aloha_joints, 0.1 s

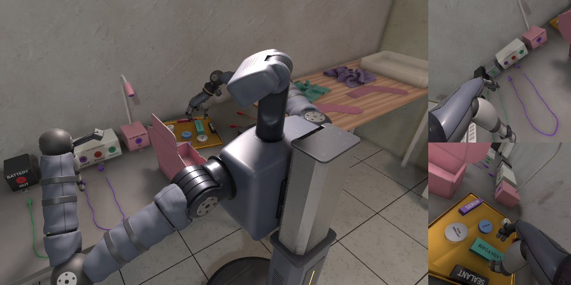R joints 91 34 -96 62 119 -58 -46, 669 -165 872, 1 0 -100, 41 91 0, 50, tips 15 14 124, 24 80 125, 7 79 125, -10 40 66, -22 39 60. L joints 9 70 32 119 75 -100 18, 414 448 1005, 0 0 -100, -100 0 0, 96, tips 15 12 123, 23 -106 124, 6 -106 125, -10 -40 66, -21 -39 60. Torso joints 582. Base. Camera -367 470 1588, 66 -47 -58, -59 -81 -2
[0.150, 1.214, 0.558, 2.084, 1.313, -1.752, 0.309, 1.00, 0.015, 0.012, 0.123, 0.023, -0.106, 0.124, 0.006, -0.106, 0.125, -0.010, -0.040, 0.066, -0.021, -0.039, 0.060, 1.594, 0.592, -1.671, 1.081, 2.076, -1.009, -0.805, 0.52, 0.015, 0.014, 0.124, 0.024, 0.080, 0.125, 0.007, 0.079, 0.125, -0.010, 0.040, 0.066, -0.022, 0.039, 0.060, 0.582, 0.000, 0.000, 0.000]

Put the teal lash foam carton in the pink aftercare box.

[0.150, 1.214, 0.558, 2.084, 1.313, -1.751, 0.309, 1.00, 0.015, 0.012, 0.123, 0.023, -0.106, 0.124, 0.006, -0.106, 0.125, -0.010, -0.040, 0.066, -0.022, -0.039, 0.059, 1.591, 0.596, -1.671, 1.087, 2.073, -1.004, -0.804, 0.52, 0.015, 0.015, 0.124, 0.024, 0.080, 0.125, 0.007, 0.079, 0.126, -0.010, 0.040, 0.066, -0.021, 0.039, 0.060, 0.582, 0.000, 0.000, 0.000]
